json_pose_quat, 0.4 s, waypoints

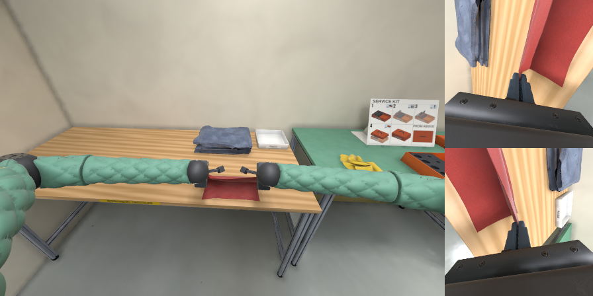R 746 -137 903, 70 -1 -72, 72 0 70, 2. L 748 119 902, 70 0 -72, -72 1 -70, 4. Base. Head 3 33. Camera 152 4 1454, 83 4 -55, 5 -100 0
{"right": {"position": [0.746, -0.137, 0.903], "rotation": [0.267, 0.657, 0.654, 0.264], "gripper": 0.002}, "left": {"position": [0.748, 0.119, 0.902], "rotation": [0.266, -0.653, 0.657, -0.265], "gripper": 0.004}, "base": [0.000, 0.000, 0.000], "head": [0.052, 0.574]}

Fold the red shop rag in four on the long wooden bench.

{"right": {"position": [0.719, -0.137, 0.871], "rotation": [0.313, 0.636, 0.634, 0.308], "gripper": 0.000}, "left": {"position": [0.722, 0.119, 0.870], "rotation": [0.312, -0.633, 0.636, -0.312], "gripper": 0.000}, "base": [-0.001, 0.000, 0.000]}
